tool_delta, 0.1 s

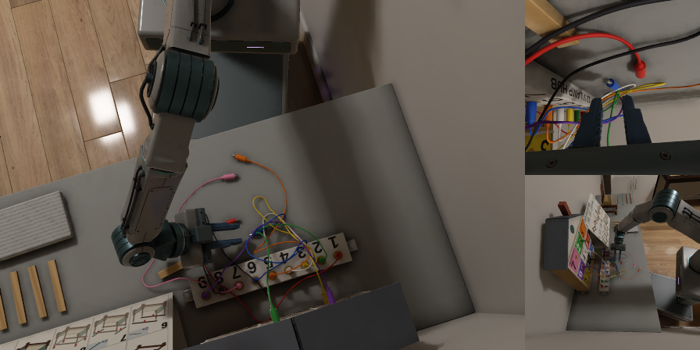R -67 1263 141, 81 57 14, -18 1 98, 21. Camera 1309, -1 98 21, 100 1 0

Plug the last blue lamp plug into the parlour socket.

hold
